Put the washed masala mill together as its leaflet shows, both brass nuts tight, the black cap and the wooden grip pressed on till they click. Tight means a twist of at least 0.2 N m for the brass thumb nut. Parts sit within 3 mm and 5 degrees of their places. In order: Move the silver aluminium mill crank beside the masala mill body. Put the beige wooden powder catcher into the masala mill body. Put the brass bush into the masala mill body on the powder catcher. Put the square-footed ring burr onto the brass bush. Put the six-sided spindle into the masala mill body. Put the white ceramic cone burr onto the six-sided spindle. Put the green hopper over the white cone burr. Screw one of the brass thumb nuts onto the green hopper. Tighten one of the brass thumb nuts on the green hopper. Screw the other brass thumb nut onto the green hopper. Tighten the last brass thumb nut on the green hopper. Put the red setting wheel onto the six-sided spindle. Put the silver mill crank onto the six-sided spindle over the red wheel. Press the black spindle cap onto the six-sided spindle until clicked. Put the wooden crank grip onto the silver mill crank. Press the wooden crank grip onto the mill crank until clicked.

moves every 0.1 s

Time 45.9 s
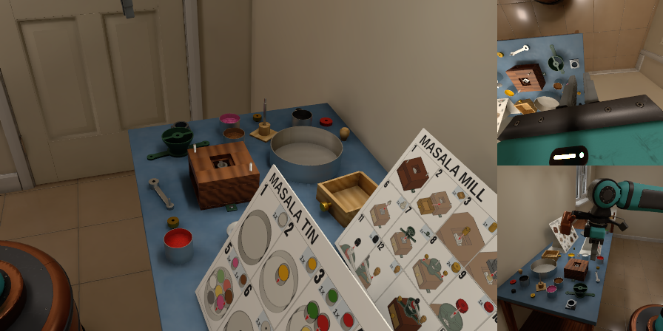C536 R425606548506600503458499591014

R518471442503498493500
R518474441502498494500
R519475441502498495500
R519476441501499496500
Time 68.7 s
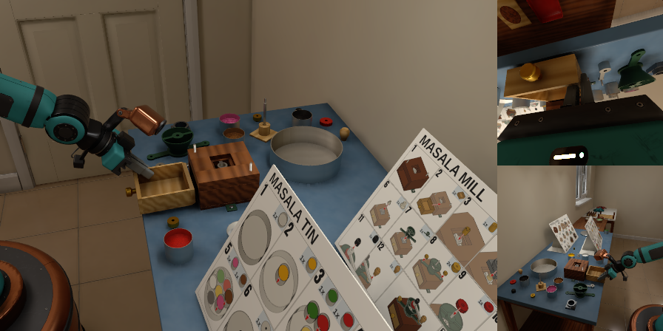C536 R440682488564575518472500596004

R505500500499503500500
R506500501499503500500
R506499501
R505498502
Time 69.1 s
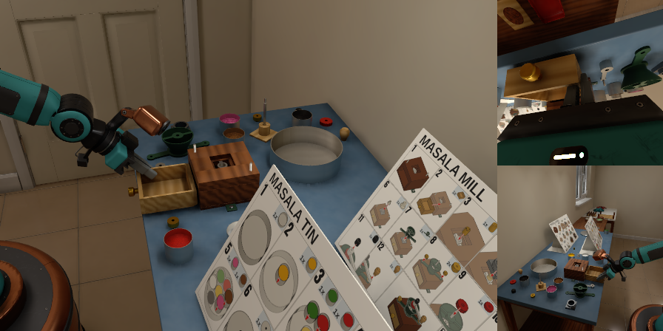C536 R442683488564575515475501597004

R505498501
R505498501
R505498501
hold
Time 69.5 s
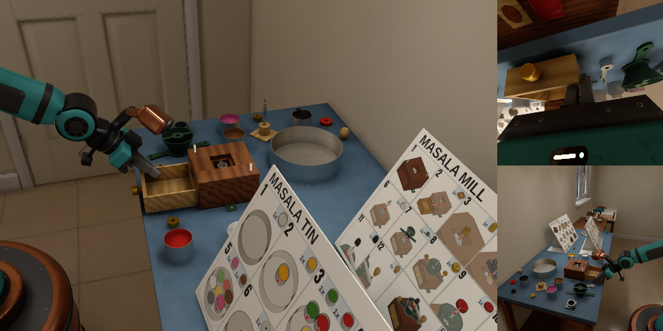C536 R444682489564575515475501597004

R502499500
hold
hold
hold
R509499501
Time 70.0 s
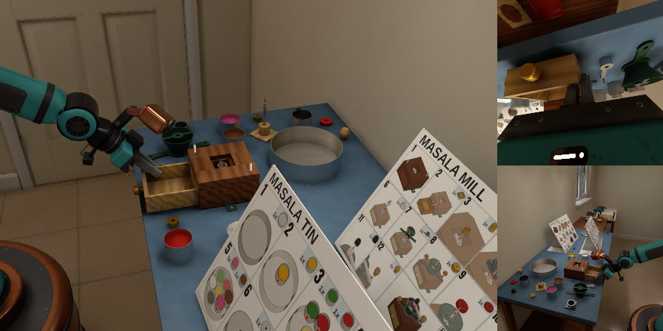C536 R444682489564575515475501597004

R518499504
R527500506
R528499506
R527499506
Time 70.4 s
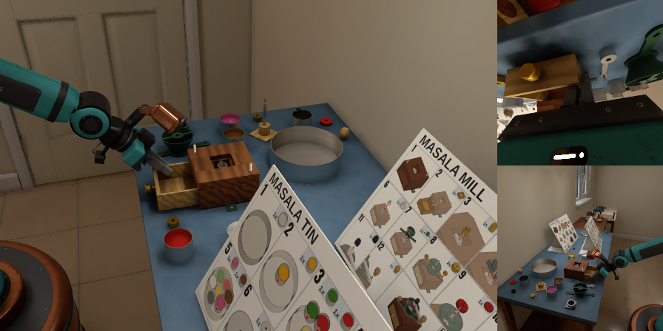C536 R452682491564575516475501597005

R524499505
R516500503
R508500501
hold
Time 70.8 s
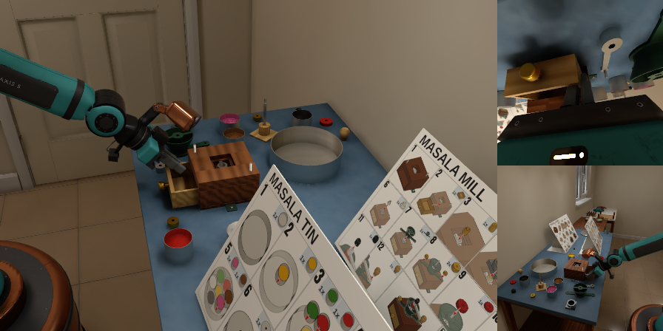C536 R458682493564575516475501597004

hold
hold
R499499500
hold
hold
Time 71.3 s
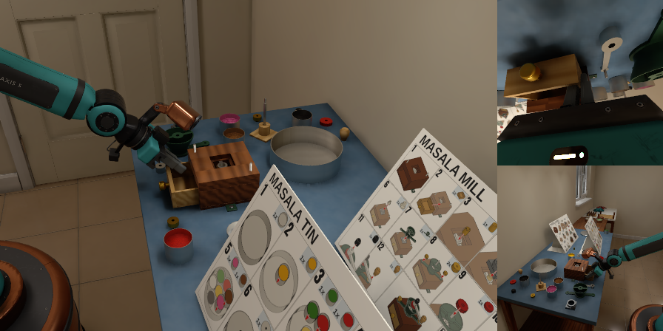C536 R458682493564575515475501597004

hold
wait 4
R499498500500500500511
R499499500
hold
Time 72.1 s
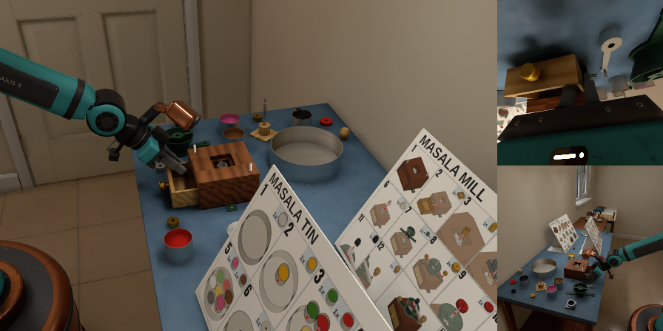C536 R458682493564575515475501597015

hold
hold
R500489499
R499479498
R496474495
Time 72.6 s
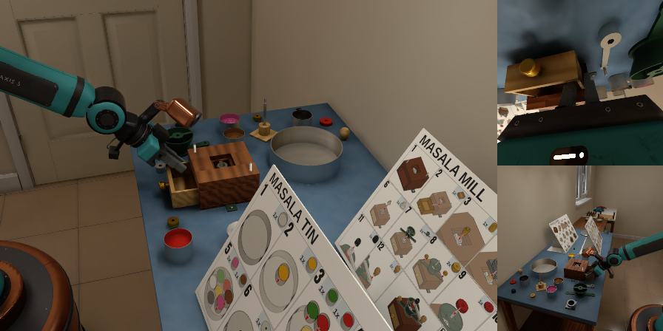C536 R459680493564575515475501597015

R490477492501499500500
R482485487501499499500
R475492483501498498500
R471498480501498498500
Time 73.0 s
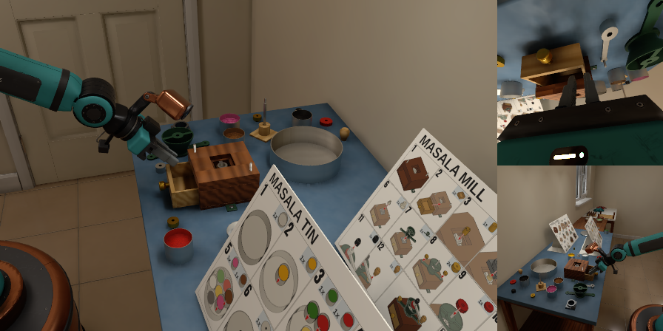C536 R453674489565574517474501597015

R471501480
R479509485501499499500
R487518491
R498523497
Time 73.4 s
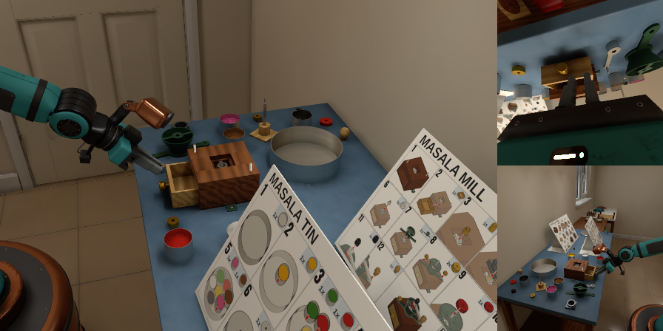C536 R445676483565573519472500596015

R506522501
R513514503
R519507505
R522501506
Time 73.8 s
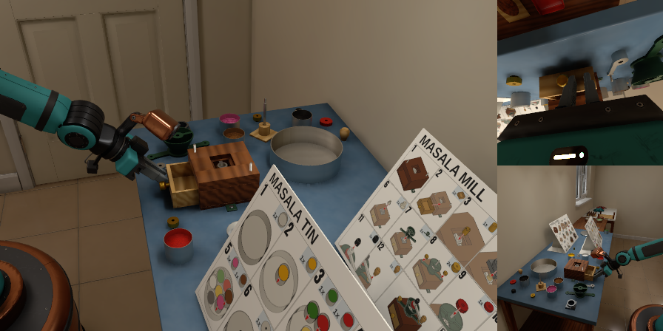C536 R449683484565573519472500596015

R523499507
R523498507
R521498506
R518498505
